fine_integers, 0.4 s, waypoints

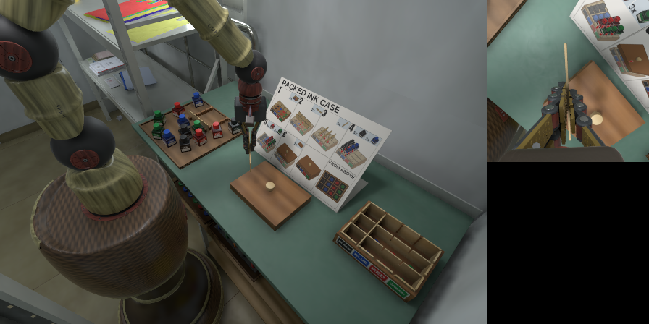R 463 41 144, 0 2 -100, 94 -34 -1, 2. Base. Camera 231 -543 715, 23 66 -72, 94 -35 -2
46314,4140,14364,-25606,-17928,-124,178,0,0,0

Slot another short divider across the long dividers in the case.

50557,-10267,13698,-28011,-14096,-50,0,1,-1,0
